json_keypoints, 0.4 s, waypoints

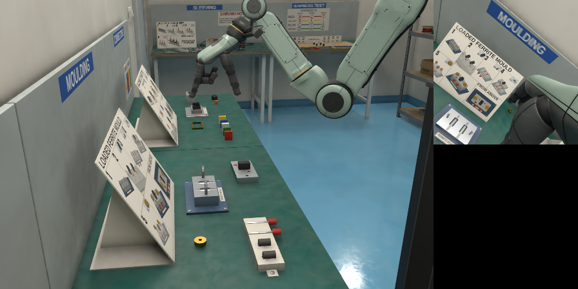R 559 -204 313, 0 0 -100, 100 0 0, 81, tips 20 -13 147, 20 121 150, 8 52 95, -13 48 82. Base. Camera 722 981 597, -13 -93 -35, -99 15 -1
{"arm": {"points": [559.2, -204.4, 433.3, 509.0, -204.4, 313.3, 609.5, -204.5, 313.3], "thumb": [19.5, -13.0, 147.5], "index": [19.7, 120.8, 149.7], "middle": [7.8, 52.5, 95.4], "ring": [-13.1, 48.2, 81.9]}, "base": [0.0, 0.0, 0.000]}

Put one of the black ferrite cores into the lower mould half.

{"arm": {"points": [557.7, -197.6, 429.1, 511.7, -197.7, 309.1, 603.6, -197.7, 309.1], "thumb": [19.5, -6.0, 148.5], "index": [19.7, 113.9, 149.7], "middle": [7.8, 52.5, 89.4], "ring": [-13.1, 48.1, 80.5]}}
